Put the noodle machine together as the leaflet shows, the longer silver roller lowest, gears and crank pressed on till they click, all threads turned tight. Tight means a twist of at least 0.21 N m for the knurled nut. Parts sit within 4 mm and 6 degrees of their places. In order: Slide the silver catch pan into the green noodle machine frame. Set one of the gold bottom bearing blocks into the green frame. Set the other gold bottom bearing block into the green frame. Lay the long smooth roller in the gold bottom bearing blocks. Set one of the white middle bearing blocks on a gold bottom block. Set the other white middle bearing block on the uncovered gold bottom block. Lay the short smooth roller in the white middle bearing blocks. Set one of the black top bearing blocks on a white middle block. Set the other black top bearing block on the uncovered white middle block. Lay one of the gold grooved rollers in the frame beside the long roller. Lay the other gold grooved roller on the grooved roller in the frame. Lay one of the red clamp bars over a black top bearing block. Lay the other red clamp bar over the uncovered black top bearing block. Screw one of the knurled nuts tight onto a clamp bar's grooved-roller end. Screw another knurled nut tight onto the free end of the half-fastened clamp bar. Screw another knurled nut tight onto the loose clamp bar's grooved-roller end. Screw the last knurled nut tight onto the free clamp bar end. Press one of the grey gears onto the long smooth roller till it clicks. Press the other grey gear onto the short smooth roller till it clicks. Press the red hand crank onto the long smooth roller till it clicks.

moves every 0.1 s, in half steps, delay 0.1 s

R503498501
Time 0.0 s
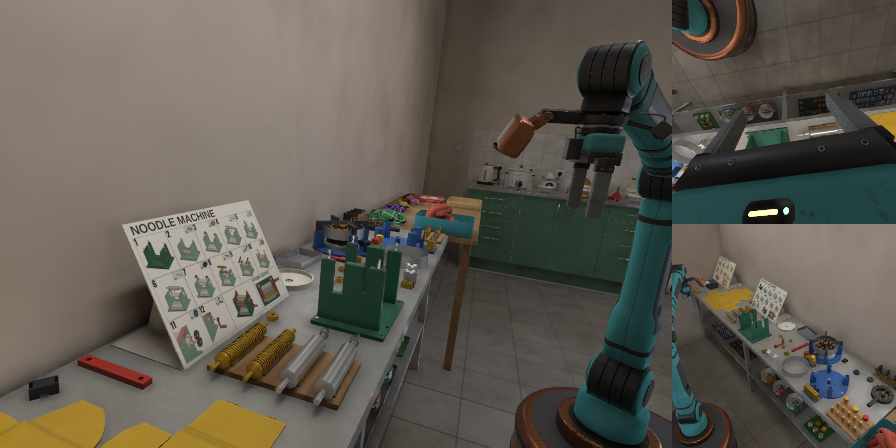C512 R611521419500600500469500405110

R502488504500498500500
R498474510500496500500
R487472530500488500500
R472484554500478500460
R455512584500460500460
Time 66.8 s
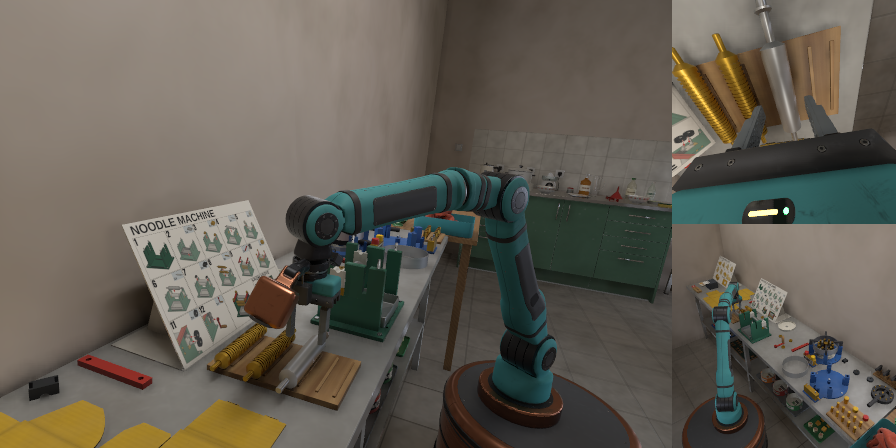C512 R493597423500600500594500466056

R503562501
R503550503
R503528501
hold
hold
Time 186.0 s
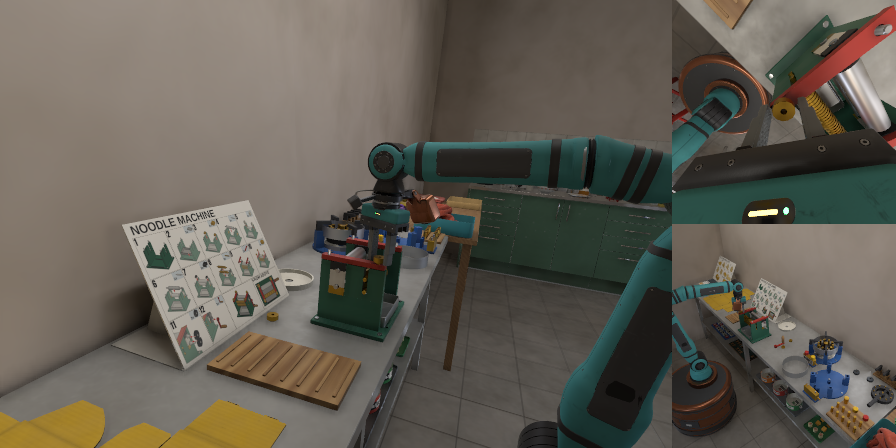C512 R532567469500600501435499576038

hold
hold
R502476499
R497454499500494500500
R477436502500470500500
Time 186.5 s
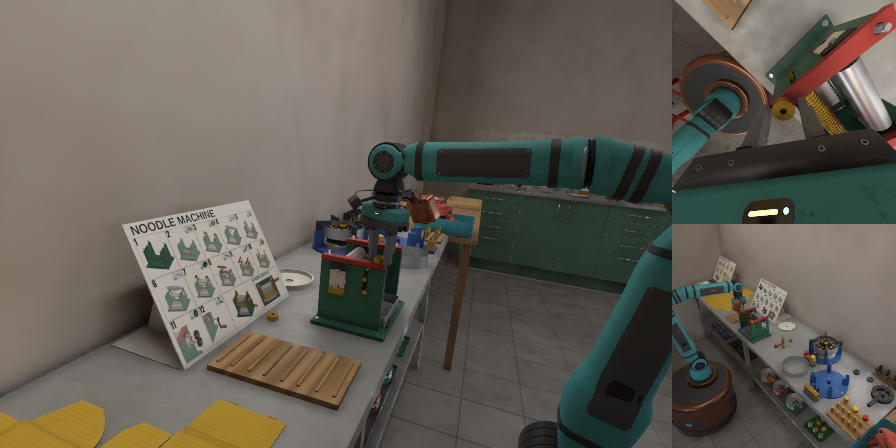C512 R532565469500600501436500577038

R452434504500438500505
R423450509500404500500
R406470512500378500500
R402490512500364500500
R404502511500358500500
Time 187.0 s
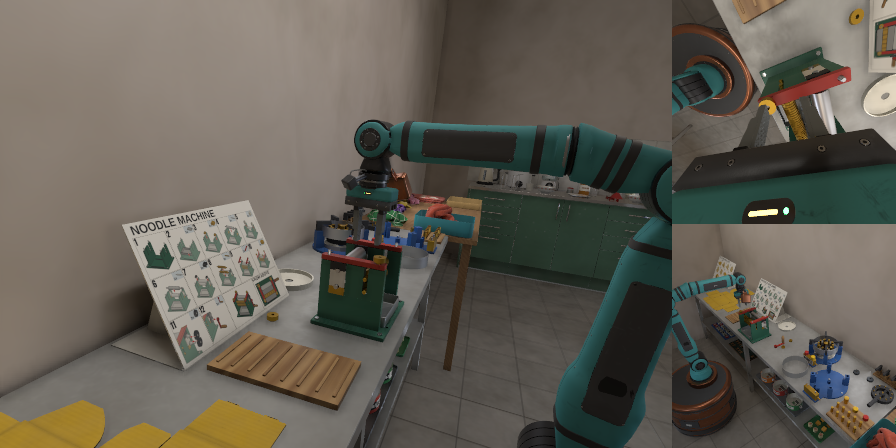C512 R519555471500600501405500531043

R410510510500358500500
R415514510498358501500
R419516510498358501500
R423518509499356503500
R425522510499356503500
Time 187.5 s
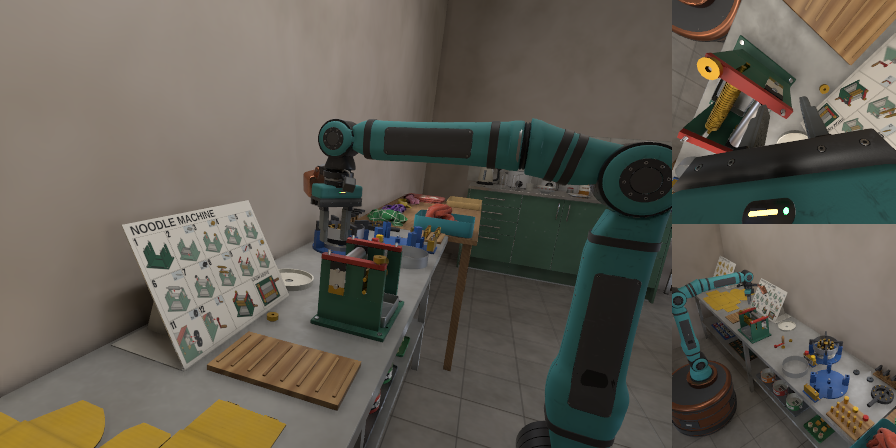C512 R501557473501600500424501435043

R427526509499356503500
R429532508501358502500
R433538506500358500500
R437544507500358500500
R440550508498358501500
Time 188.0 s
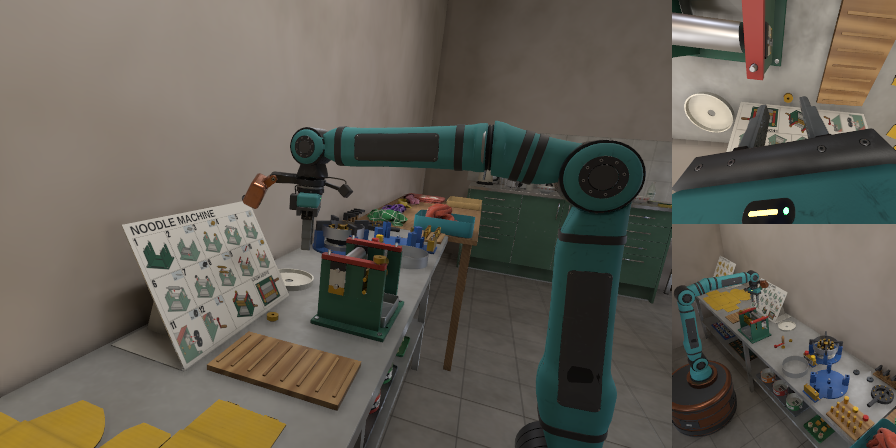C512 R485564475500600501517501401043

R446558507498358501500
R450566505498358501500
R456574505500358500500
R462584504500358500500
R469594503500362500500
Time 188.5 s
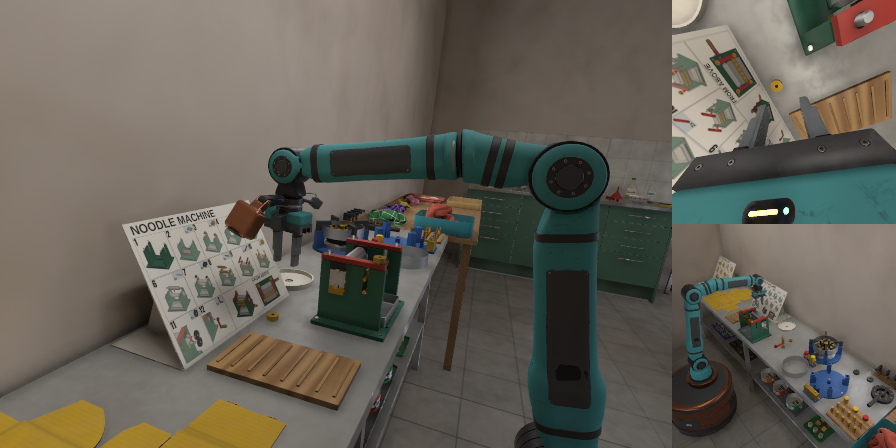C512 R474577476500600500593500463043

R475602503500368500500
R485592500500394500500
R492576501500422500500
R498550501500456500500
R500532500
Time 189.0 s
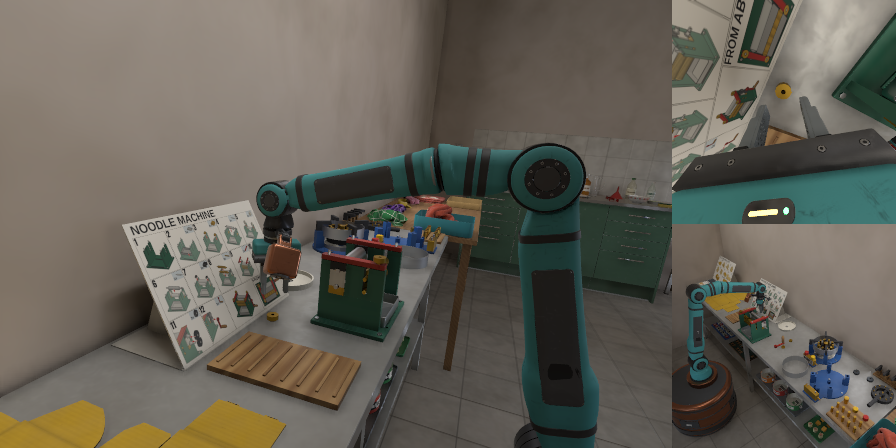C512 R470596477500600500592500540043

hold
hold
R502500499
hold
hold
R503514497
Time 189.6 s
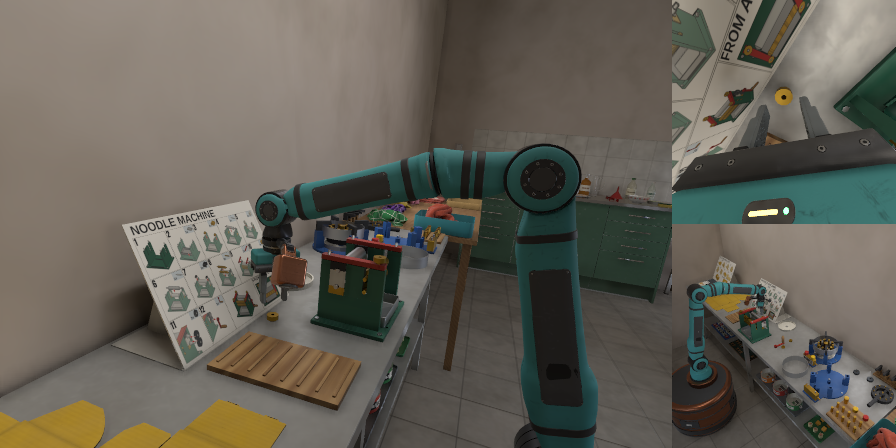C512 R470600477500600500589500545043

R503530497
R503548497
R503554497
R501550497
R502540499
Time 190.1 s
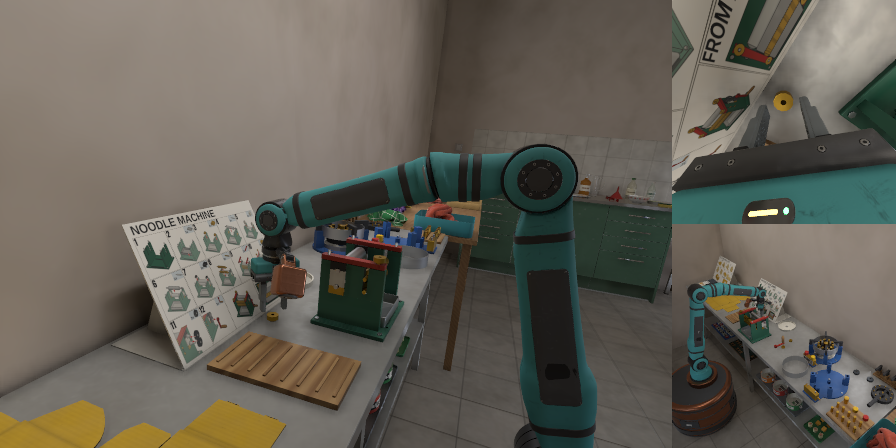C512 R470607476500600500590500545043

R502524499
hold
hold
R502498499500500500460
R502498499500500500460
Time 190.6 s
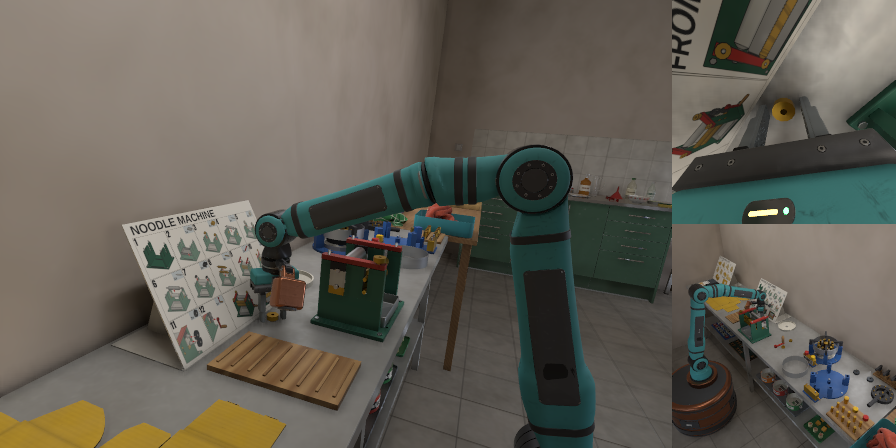C512 R470612476500600500590500545043

R502498499500500500467
hold
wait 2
R502476499500498500500
R506448499500496500500
R516406501500490500500
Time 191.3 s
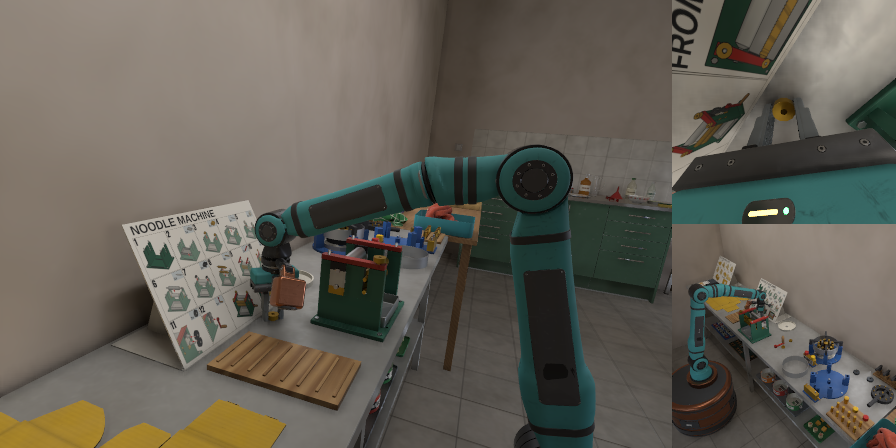C512 R470609476500600500589500545028

R528370503501482502500
R542348505500474500500
R556340507500470500500
R570342510500466500500
R581344509500466500500
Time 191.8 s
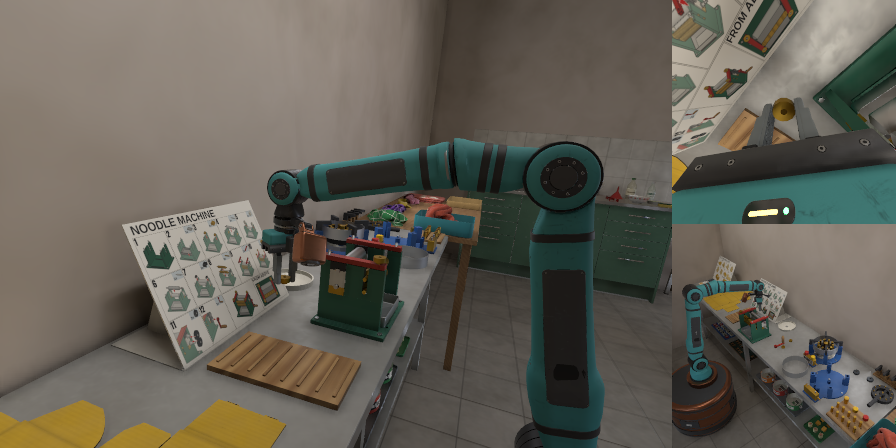C512 R479580477500600500580500560028

R591348511500466500500
R594356512500468500500
R591378511500472500500
R582408511502480499500
R562454507501486497500
